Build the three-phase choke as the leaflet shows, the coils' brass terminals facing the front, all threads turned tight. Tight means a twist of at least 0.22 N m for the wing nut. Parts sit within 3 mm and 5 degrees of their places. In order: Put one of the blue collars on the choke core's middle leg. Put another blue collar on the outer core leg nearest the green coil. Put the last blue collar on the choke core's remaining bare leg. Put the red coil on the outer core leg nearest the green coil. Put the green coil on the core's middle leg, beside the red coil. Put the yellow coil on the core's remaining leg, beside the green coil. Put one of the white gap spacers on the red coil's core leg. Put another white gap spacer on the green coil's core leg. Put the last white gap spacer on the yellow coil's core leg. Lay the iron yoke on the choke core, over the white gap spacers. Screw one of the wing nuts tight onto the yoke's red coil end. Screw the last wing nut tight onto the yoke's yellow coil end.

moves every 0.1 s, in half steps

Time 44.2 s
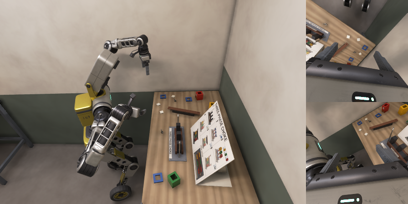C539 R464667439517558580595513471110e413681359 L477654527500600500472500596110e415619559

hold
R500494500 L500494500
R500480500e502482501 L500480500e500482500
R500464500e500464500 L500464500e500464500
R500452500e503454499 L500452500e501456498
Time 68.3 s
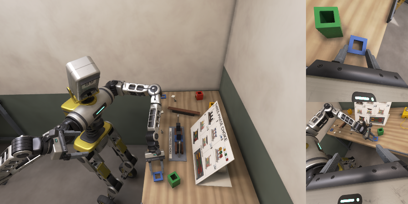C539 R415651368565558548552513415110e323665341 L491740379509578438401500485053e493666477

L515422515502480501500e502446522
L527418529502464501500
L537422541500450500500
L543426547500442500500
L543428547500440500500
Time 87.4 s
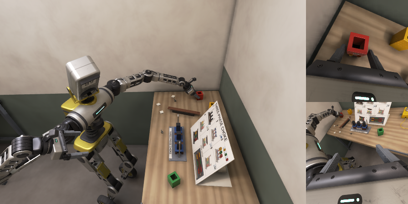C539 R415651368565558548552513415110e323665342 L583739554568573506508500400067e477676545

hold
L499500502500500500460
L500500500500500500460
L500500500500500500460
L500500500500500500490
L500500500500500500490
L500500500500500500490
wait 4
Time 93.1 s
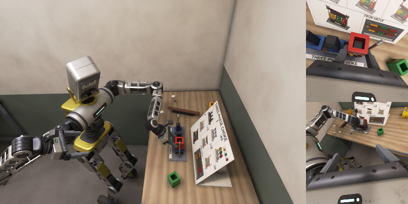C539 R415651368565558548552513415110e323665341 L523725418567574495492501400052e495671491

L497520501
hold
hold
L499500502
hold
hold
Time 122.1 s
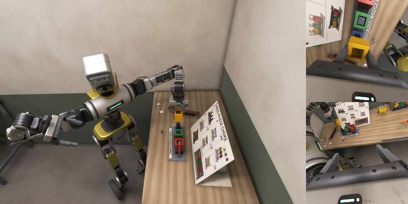C539 R405651382580558516511513401110e311665396 L529702456500600500400500507052e533661526

L501550503
L500524500
L500504500
hold
hold
hold
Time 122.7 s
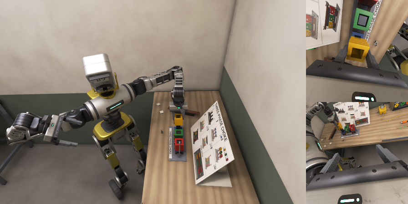C539 R405651382580558516511513401110e311665396 L529709456500600500400500507052e533663528

L500504500
L501512503
L501514503
L500512500
L498516499
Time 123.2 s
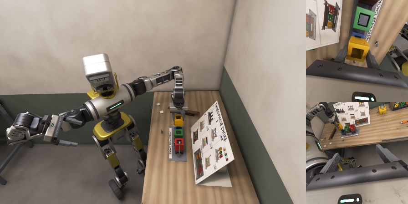C539 R405651382580558516511513401110e311665396 L529713456500600500400500507052e532664528

L498520499
L499528502
L500534500
L499538502
L500536500
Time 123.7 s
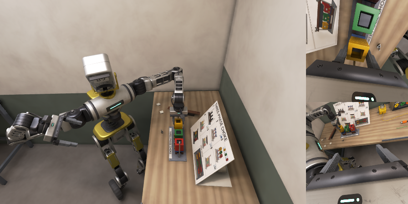C539 R405651382580558516511513401110e311665396 L529722456500600500400500507052e532666528

L500526500
L499518502
hold
L499500502
hold
hold
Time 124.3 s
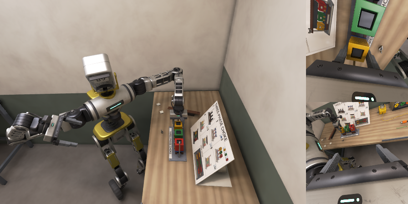C539 R405651382580558516511513401110e311665396 L529727456500600500400500507052e532667528

L500500500500500500510
L500500500500500500507
hold
hold
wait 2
L498482499
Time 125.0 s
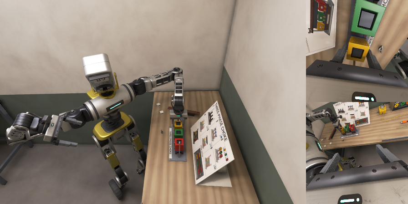C539 R405651382580558516511513401110e311665396 L529727456500600500400500507059e532667528

L497464496e499486497
L496442491
L494426483
L492418477
L492422477
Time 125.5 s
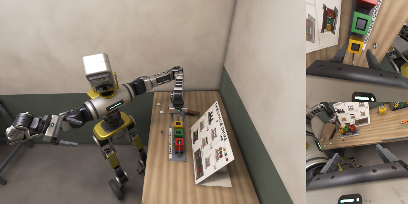C539 R405651382580558516511513401110e311665397 L527710453500600500400500507059e534662525

L493438480
L494456485
L498478492
L499494497
hold
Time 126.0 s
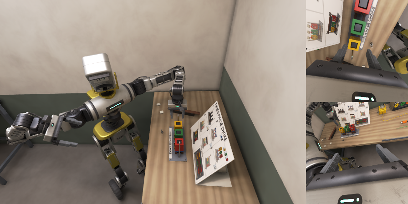C539 R405651382580558516511513401110e311665397 L526700450500600500400500507059e535659520

L500500500
B500500499
B500500494
B500500484
B500500472
L499500497 B500500460
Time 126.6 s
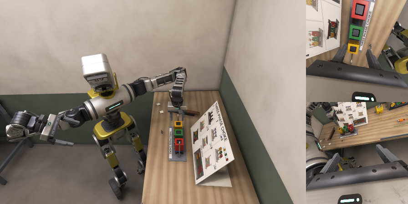C539 R400651382581558511505513401110e308665401 L525700443500600500401500513059e537659515

R498500499 B500500450
B500500441
R497500501 B500500434
B500500429
B500500425
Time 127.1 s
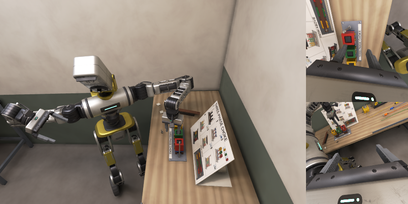C539 R379651389581558492481513403110e295665428 L515700417500600500407500536059e544659485

B500500422
L498500499 B500500422
B500500424
B500500427
B500500432
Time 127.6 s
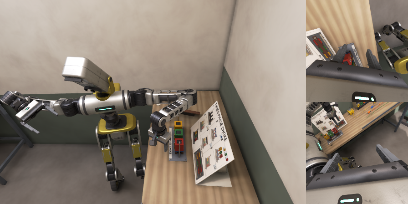C539 R357651402575558469454513412110e287665464 L495700391500600500421500561059e543659447

B500500439
L502500501 B500500448
B500500458
B500500468
R501500498 B500500479
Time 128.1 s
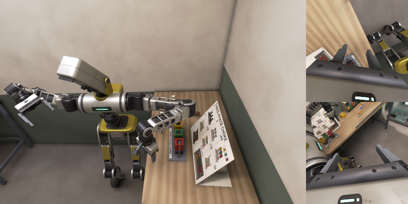C539 R346651412569558457440513421110e288665487 L481700379500600500432500573059e537659424

L502500501
R503500499 B507500499
R503500499 B519500501
B533500500
B545500500
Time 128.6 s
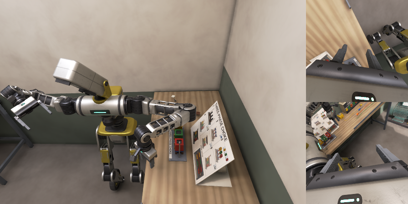C539 R346651403569558457440512421110e288665481 L480700369500600499433501574059e536659416

B554500500
B560500500
B561500499
B557500499
B550500500
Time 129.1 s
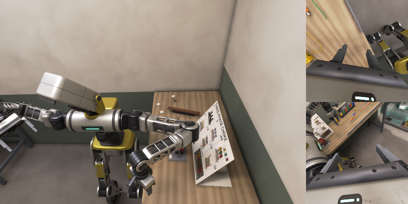C539 R343651371569558457440513421110e286665450 L478701337500600500433500574059e533659384

B540500500
B527500500
L501498503 B513500500
L500498504500500500500 B503500502
B499500506
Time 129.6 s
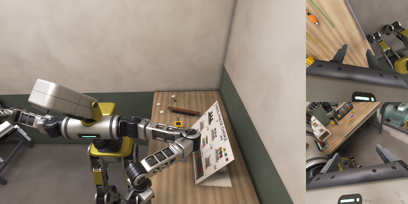C539 R343651361569558457440513421110e285665437 L477700327500600500432500574059e532659372

B499500513
L501500498 B500500519
B500500525
L502500501 B500500531
B500500537
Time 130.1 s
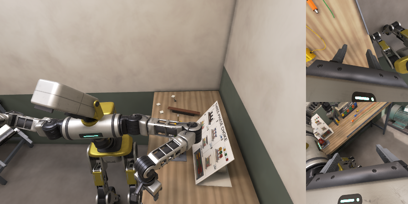C539 R348651356573558463448513416110e284665428 L486700334500600500426500567059e536659382

R501500498 B501500542
B501500547
B500500552
L502500501 B500500557
B500500561
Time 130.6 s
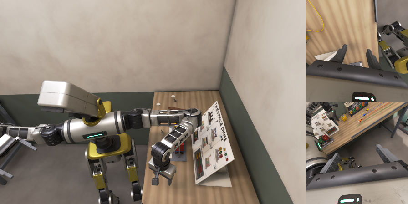C539 R362651345578558478465513407110e284665404 L501700350500600500414500552059e541659406

B500500565
L500500500 B500500569
B500500573
B500500576
B500500579
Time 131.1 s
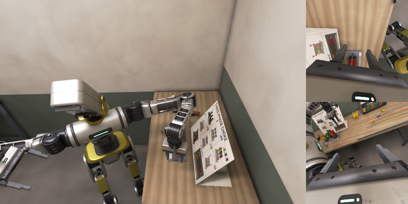C539 R384651334581558500491513401110e293665371 L516700377500600500404500527059e540659440

B500500581
R502500501 B500500582
B500500584
L499500502 B500500585
B500500585
